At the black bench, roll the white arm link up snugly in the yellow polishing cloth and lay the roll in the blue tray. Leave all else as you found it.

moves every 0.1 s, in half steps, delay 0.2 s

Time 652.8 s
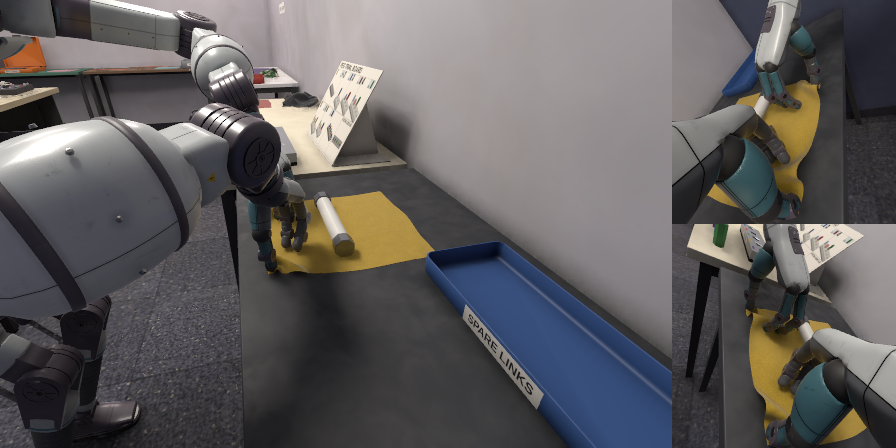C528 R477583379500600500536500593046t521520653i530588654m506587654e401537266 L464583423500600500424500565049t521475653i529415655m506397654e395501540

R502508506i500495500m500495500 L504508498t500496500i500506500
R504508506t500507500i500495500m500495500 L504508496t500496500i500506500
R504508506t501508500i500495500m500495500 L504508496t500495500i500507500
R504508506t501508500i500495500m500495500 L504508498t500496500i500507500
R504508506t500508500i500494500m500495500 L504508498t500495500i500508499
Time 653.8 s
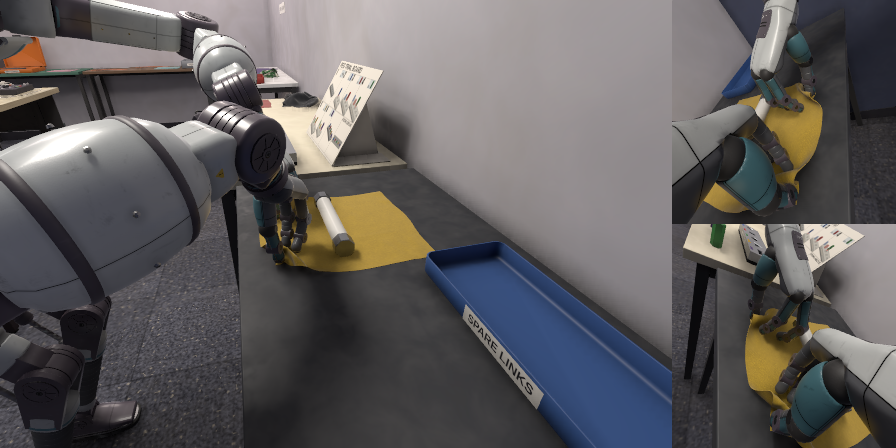C528 R478583383500600500536500593016t521536653i530574655m506571655e403539268 L467583421500600500424501565029t521463654i530430655m506397654e397502538

R502508502t500505500i500494500m500495500 L504508498t500494500
Rt500506500i500494500m500495500
R502506502500498500500t500507500i500495500m500495500 Lt500495500
Rt500508500i500495499 L502506500t500493499
Rt500508499 Lt500492499
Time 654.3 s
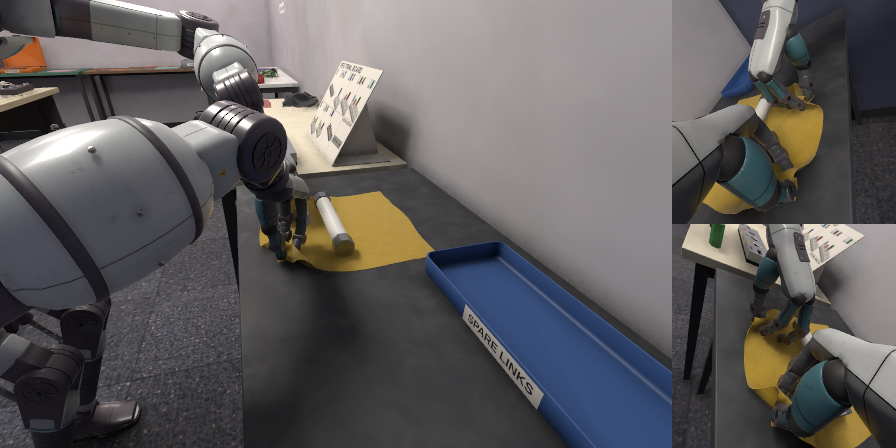C528 R478583383500600500535500594002t521541654i530565655m506563655e403539269 L467583421500600500424500565026t521459654i530429654m506397654e398502538

R502504502t500509499 L502504498
R502496502t500509499 L502494500t500495499
R502486502t501509497i499495498m500498498 L504484500t500496500
R504478500t502521492i498485494m500493496 L504476500t500497500
R504476500t504532486i498477490m501489494 L502478500t500497500e502480502
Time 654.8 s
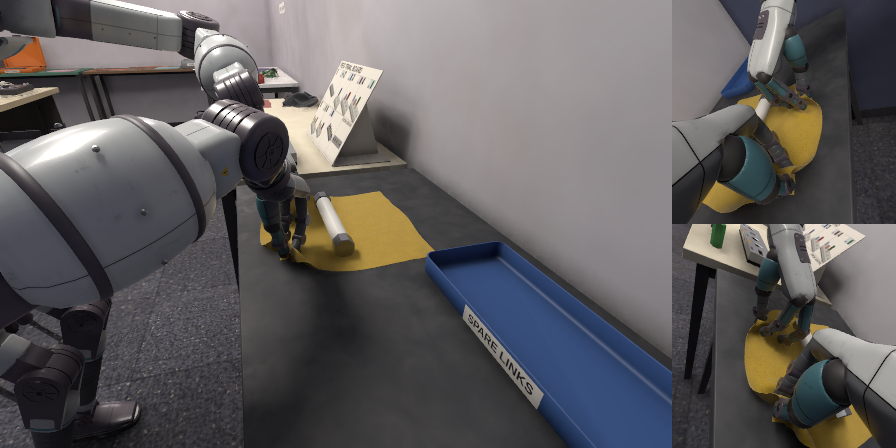C528 R479582383500600500535500594000t521547655i531564655m506562655e404539269 L468582421500600500424500565017t521450653i530429654m506397654e398501538

R502484500t505536484i498475489m501488494 L502486500
Lt501488496i500507498m500504500
Lt503477490i499515494m500509499
Lt504469485i499521491m500511498
Rm502490494 Lt504469485i499522491m500509498
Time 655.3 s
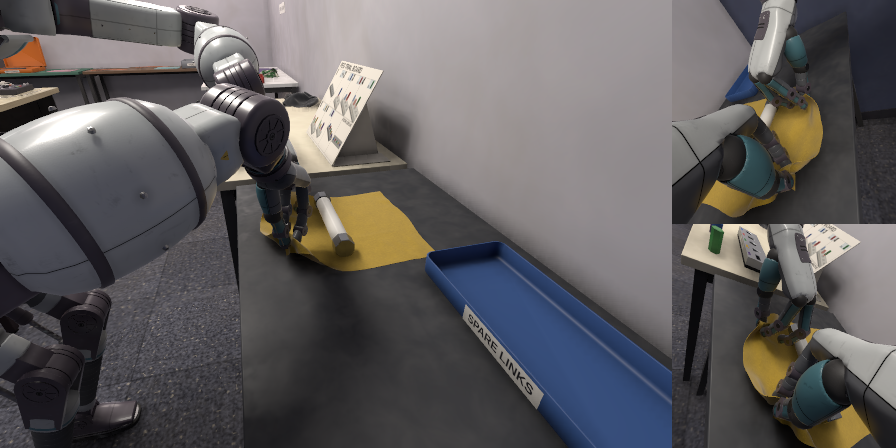C528 R479578383500600500535500594000t521547654i531561654m505560654e405538269 L468578420500600500424500565012t521446653i530428655m506399654e398498538

Li500524491
Lt505470486
hold
Lm500501500
Lt511482492
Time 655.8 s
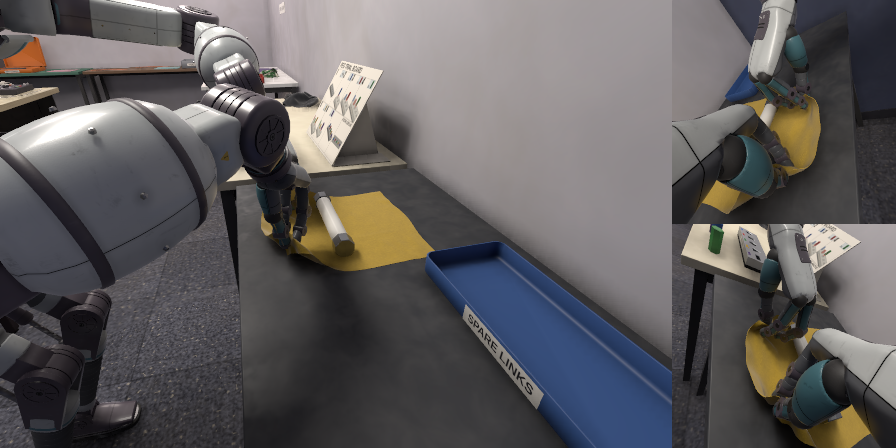C528 R479578383500600500535500594000t521547654i531561654m506560654e405538269 L468578421500600500424500565000t514434648i532432654m506410652e398498538

Lm500501500
Li497517492m500501500
Lt512484493i497518492m500502500
hold
hold
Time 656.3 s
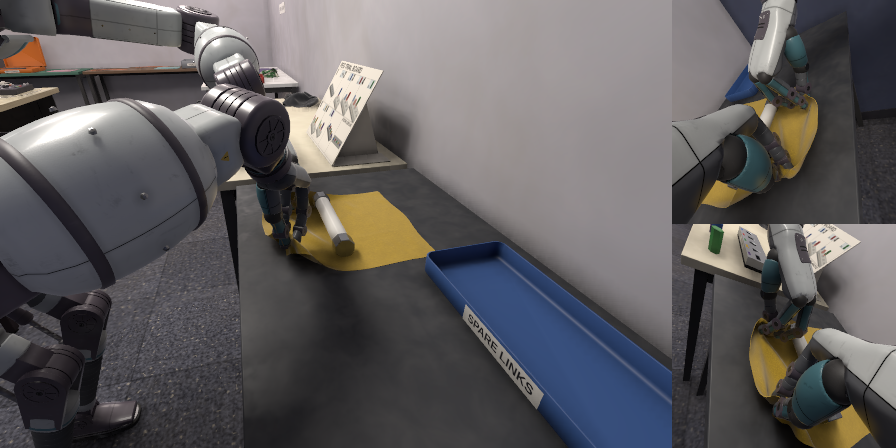C528 R479578383500600500535500594000t521547654i531561654m506560654e405538269 L468578421500600500424500565000t510430646i528435653m506410653e398498538

Lt515483493i501519492
hold
R502498500 L502498502
R508492502 L508492502m500502499
R520484505 L520484505
R532476508 L533476510
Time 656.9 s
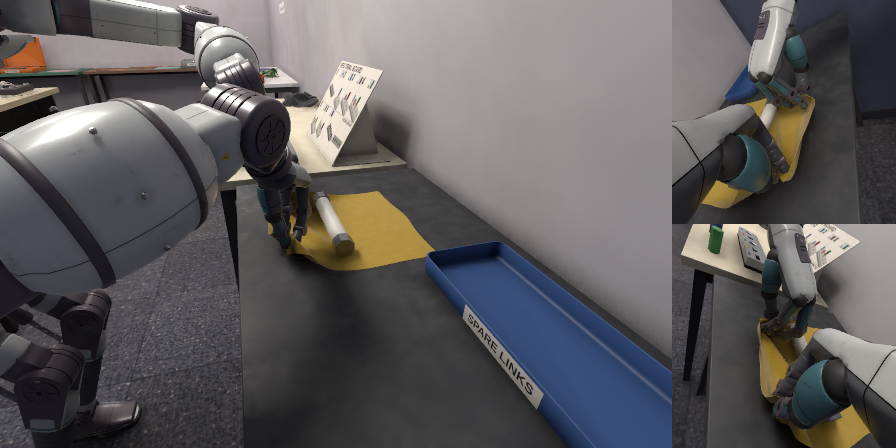C528 R480577384500600500535500594000t521547654i531561654m506560654e405538270 L469577421500600500424500565000t507431646i526436653m506411653e398498538

R541470511 L547472513
R551468515 L555468513
R557472516 L559472516e515474489
R563478516e542494539 L565478516e517478485
R565490518 L567486518e517488483
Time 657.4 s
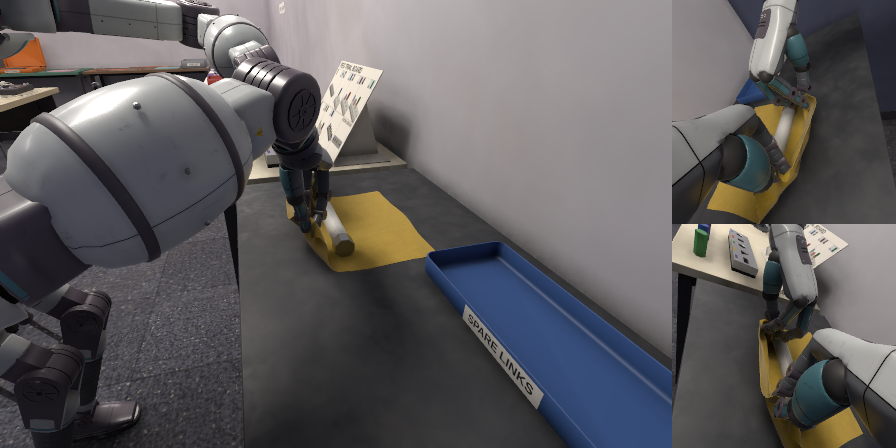C528 R492570387500600500535500594000t521547654i531561654m506560654e414537277 L481570424500600500424500565000t507431646i526437653m506411652e401492536

R565502518 L565500518e517500481
R557514516 L561512516e517508479
R549520513 L553520513e515512481
R539528510 L541526511e513514483
R528530506 L528532508
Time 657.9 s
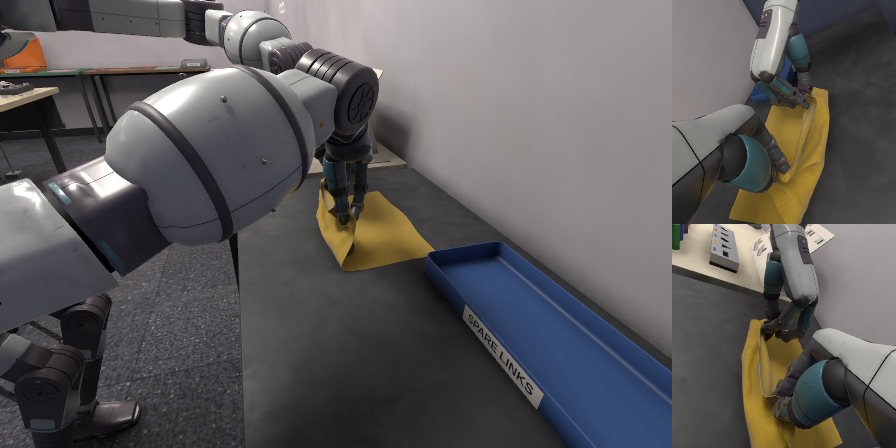C528 R509572391499600500535500594000t521547654i531561654m506560654e423538289 L499571429499600500424499565000t507431646i526437653m506411652e406492530

R516524505 L518526505
R506518502 L508518502
R502510500 L502510500
hold
hold
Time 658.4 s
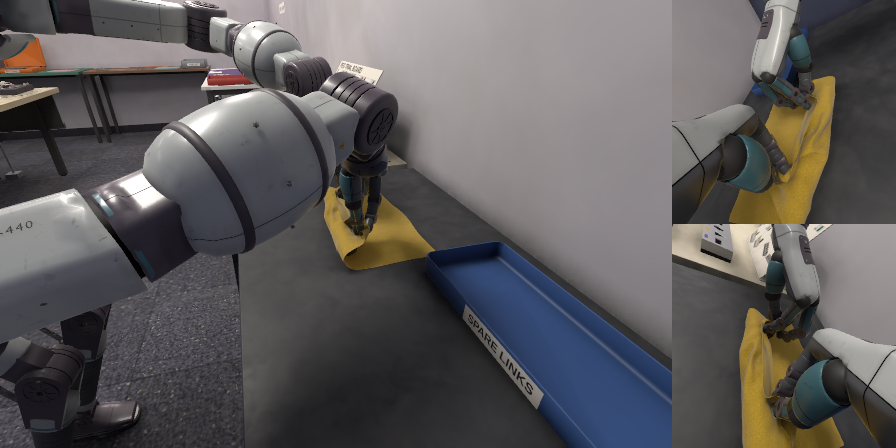C528 R512577392500600500535500594000t521547654i531561654m506560654e424540292 L503576429500600500424500565000t507431646i526437653m506411652e408496527

hold
Rt504532486i498481491m500492495 Lt517485494i502515493
R502500500t502515493i498497497m499504498 L502502502t515504502i503502498m500502501
R506500502t501492499i500515501m500518500 L504502502t515526506i503484502m500503502
R508500502t501482500i501521501m500522501 L506502502t514533507i502478503
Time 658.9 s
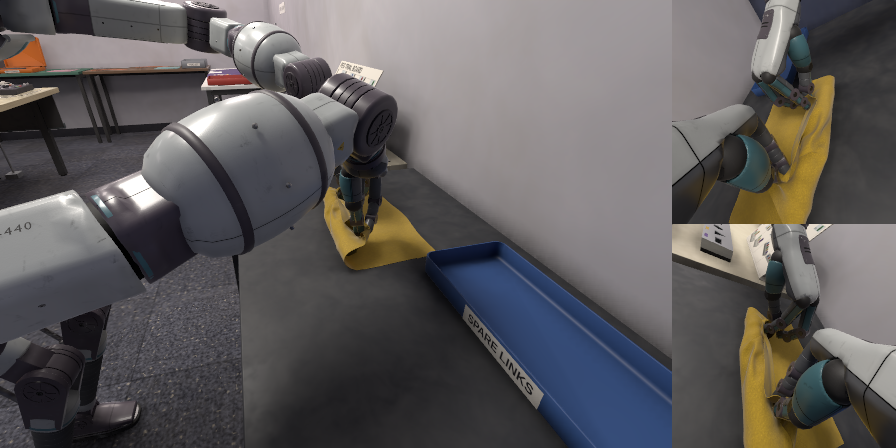C528 R512577392500600500535500594000t520548653i529563655m505562654e424540292 L503577430500600500424500565000t508432646i528438652m506411653e408496527

R508500502t502478501i501522500m501518501 L508500502t513538506i501473504
R506500502t500487500i500513499m500510500 L508498502t506527501
R506496502t500496500i500504499m500504500 L508494500t502517500i500496500
R506490502t500501500 L506490500i500501500
R506476500 L504476502t498497500
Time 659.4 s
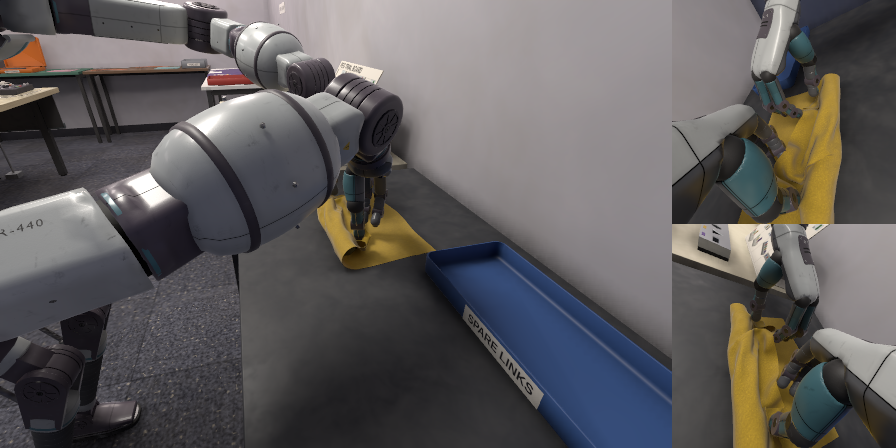C528 R514577393500600500535500594037t521529653i530587654m506586654e425540294 L505576430500600500424500565043t524476653i530411655m506414654e408496527

R500466498500502500500 L500466502t498491500i500504499m500501500
R490460495502504500500 L492460500496496498500t499483498i500508498m500504499e493476512
R480462493506508500500 L480462495494490498500t501478496i500513497m500507498
R465472488512514501500 L462472494490484495500t499502501i500497501m500498501
R449486481516520503500 L444488491486480495500m500496501
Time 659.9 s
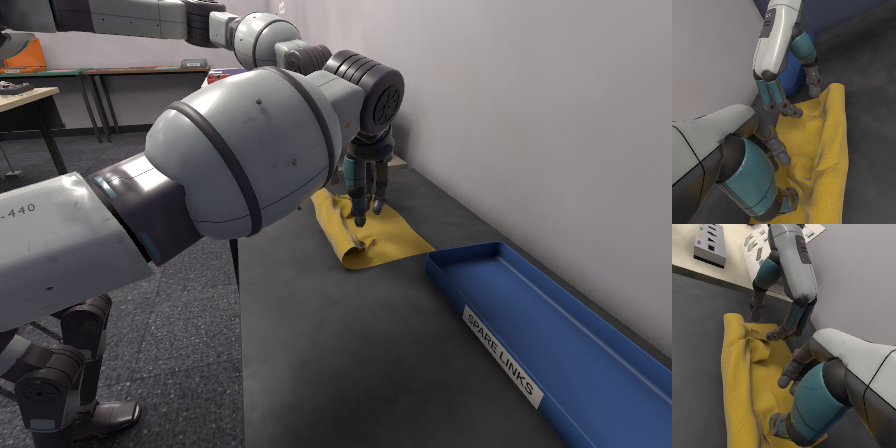C528 R513568392500600502538498593036t522530653i530586654m506586654e425537291 L504568430501600498422502562021t523461651i530421653m506418653e407491529

R437496476520526503500 L435496488482476493500
R433498474520528503500 L431498488480474493500
R431500474522526503500e425500423 L429500488480472493500
R431500476522526503500 L429500486480472493500
R431502474522528505500 L429502486480472493500e448564529
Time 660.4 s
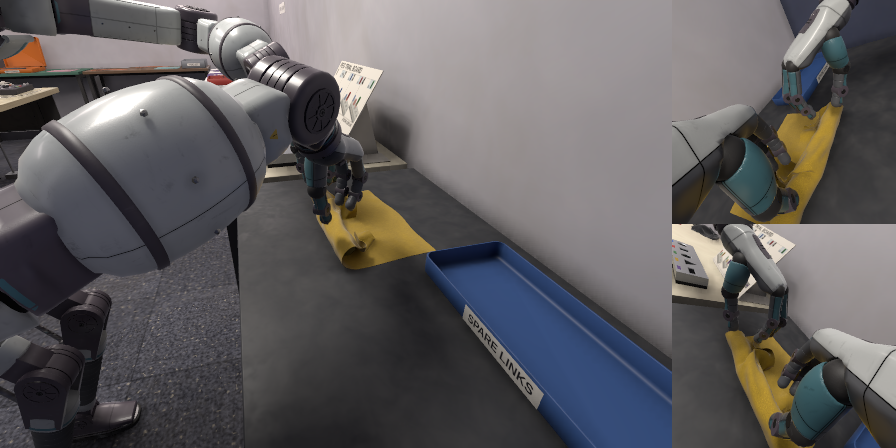C528 R497566387501598519558484580036t522530653i530586654m506586654e408539273 L487566426510598483410516542036t521470653i530414655m506414654e394500541

R431500474522528505500 L429502486480472493500
R431500474520528503500 L429502486482474493500
R431502476520526503500 L429504486482474493500
R437502478520524503500 L435502486482474493500e458566503
R445502481518522503500 L443502488484476493500e466556500
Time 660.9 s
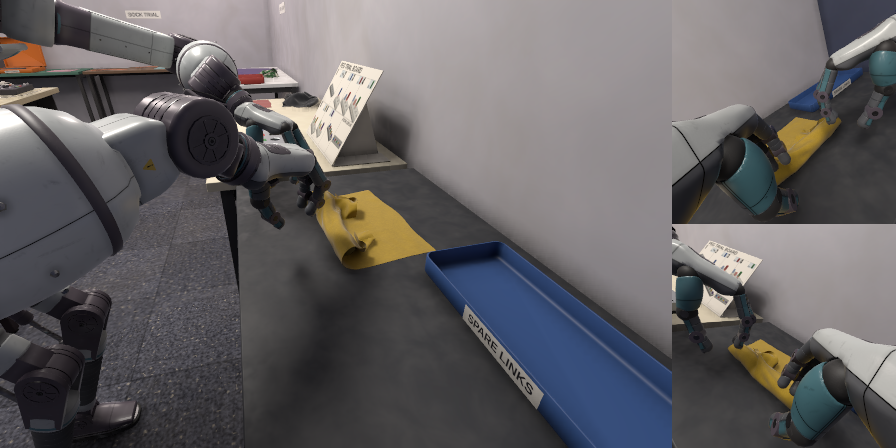C528 R478565381506593537577472557036t522530653i530586654m506586654e385535255 L468565422523593469405528514036t521470653i530414655m506414654e380519547

R459502485512516503500 L459502489490484495500e476542497
R475502490508510502500 L472504492494490498500e486528495
R490502495
L498504500500498500500
hold
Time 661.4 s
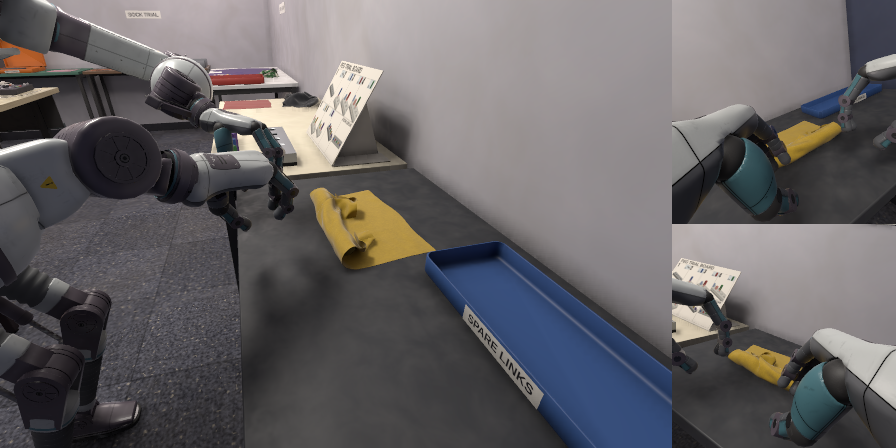C528 R468565378510588546584468543036t522530653i530586654m506586654e373533249 L458565420531588465405532498036t521470653i530414655m506414654e374529547

hold
Lt501500500i500499500
Lt519493500i501485501m500494502
Lt549471491i503456495m500471505
Lt561447473i505432481m500430495
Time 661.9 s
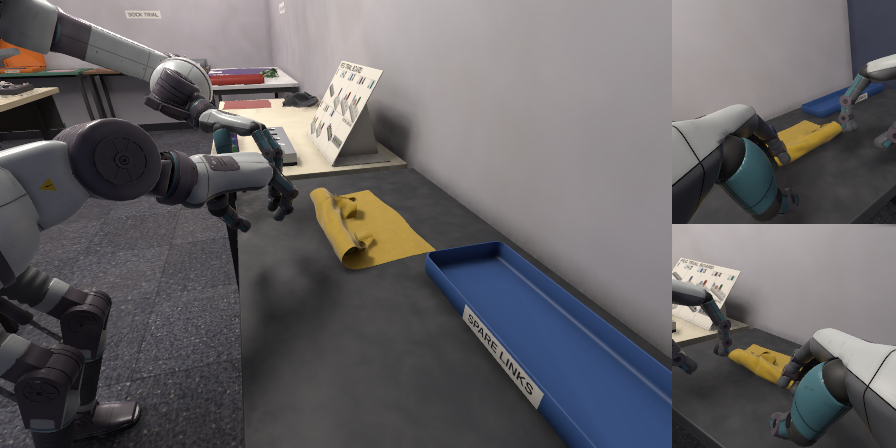C528 R469565378510588546584468544036t522530653i530586654m506586654e373533249 L458565420531588465405532497038t527469654i530409655m506412655e375529547

Lt543430454i506435470m501414475
Lt501429446i504460475m501441474
Lt489456465i502484487
Lt483480485i501491491m500488488
Lt491494497m500491491
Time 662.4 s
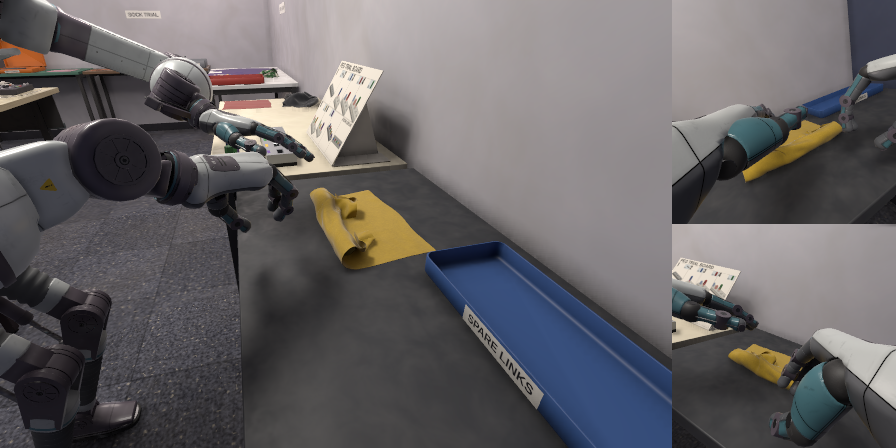C528 R469565378510588546584468544036t522530653i530586654m506586654e373533249 L458565420531588465405532497034t581378595i537329626m506319635e375529547

Ri500501500
Rt518505501i501514501m500506502
Rt549530491i503541497m500529505
Rt561554472i505567482m500570495
Rt542571453i506569467m500586475
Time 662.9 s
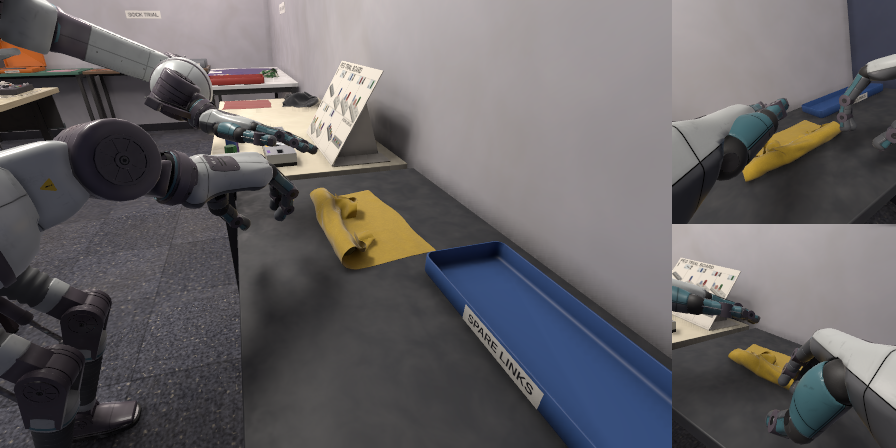C528 R469566378510588546584468544042t545538653i531605655m506597658e373533249 L458565420531588465405532497035t573372592i537323620m506311626e375529547

Rt501570447i505545471m501559474
Rt482546465m501525483
Rt487521483i501507493m500512488
Rt494506496
Rt497501500m500506494
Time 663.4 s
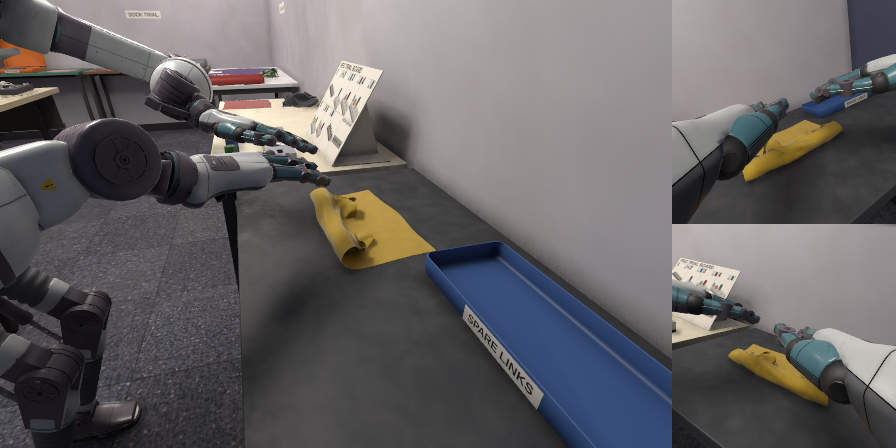C528 R469565378510588546584468544033t575627591i538677620m506686630e373533249 L458565420531588465405532497035t573372592i537323620m506311626e375529547

Rt500500501 Le510482503
Rt499500501 Le518462507
Rt499500500 Le522454507
Rt499500500m500500499 Le522452505
Rt499500500 Le522452503
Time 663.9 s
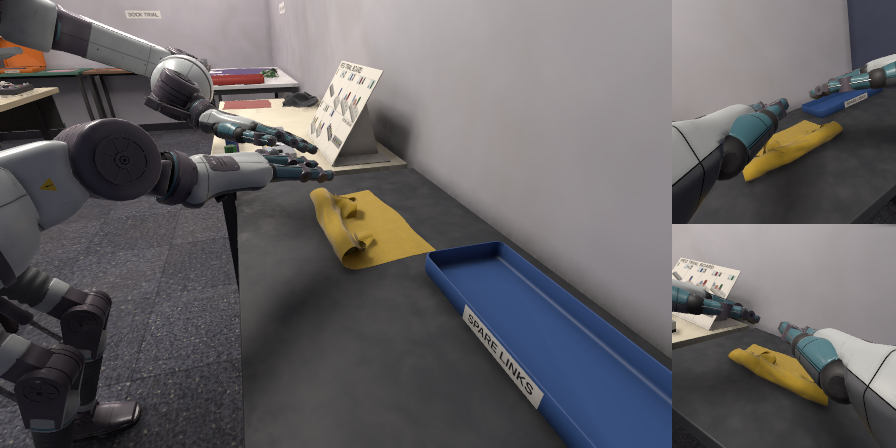C528 R469566378510588546584468544035t573628592i538677620m506690626e373533249 L458565420531588465405532497035t573372592i537323620m506311626e378523548

Rm500500499 Le522452503
hold
Rm500500501 Le506486500
L500500500
hold
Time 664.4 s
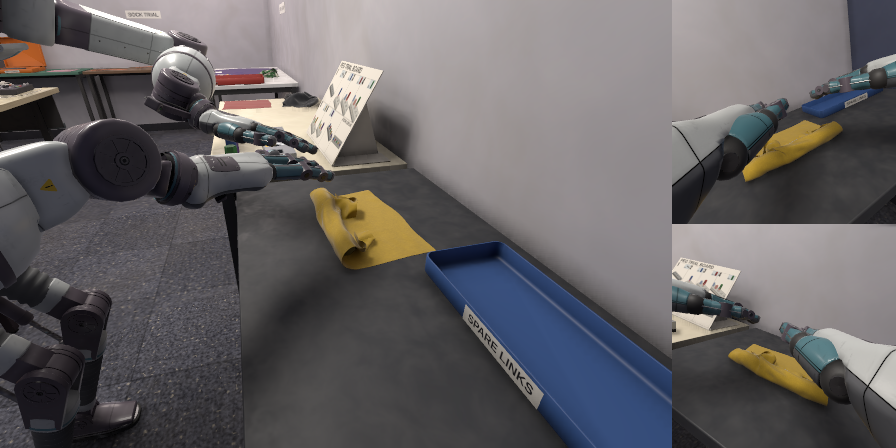C528 R469565378510588546584468544035t572628592i538677620m506690625e373533249 L458565420531588465405532497035t573372592i537323620m506311626e382514548

hold
Rm500500499
R500502502m500500499 L502502500
R506514504 L506514498
R511530509 L512532499
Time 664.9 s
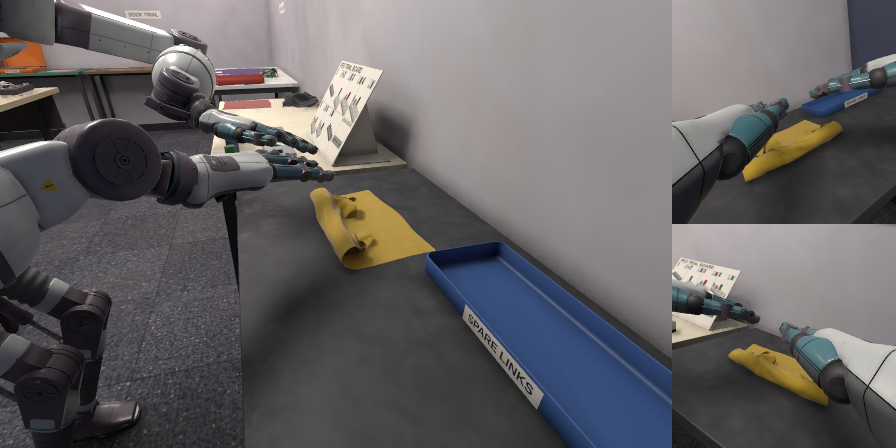C528 R469566378510588546584468544035t572628592i538677620m506690626e373533249 L458565420531588465405532497035t573372592i537323620m506311626e382513548

R521554513 L524554497e505526488
R529570520m500500501 L532570496e507534482
R531582522 L534582496e505542478
R529580520 L530580496e503542478
R523570513 L524570499e499538482
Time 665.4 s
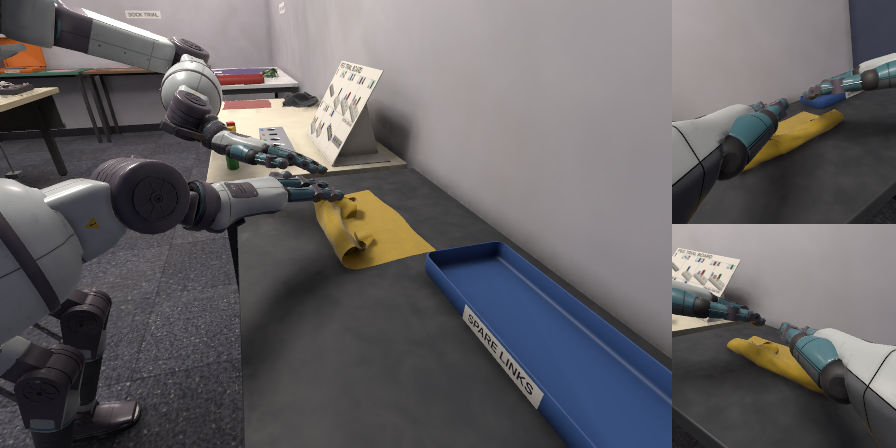C528 R474581382509588546584468544035t572628592i538677620m506690625e375545257 L465581419531589465405532498035t573372592i537323620m506311626e383521544

R519556509m500500499 L520556501e499532486
R523540509 L524540503e503520490
R531526510m500500499 L532528508e504508492
R543518511 L543518513e508500493
R551512513m500499502 L551514515m499502503e515494491
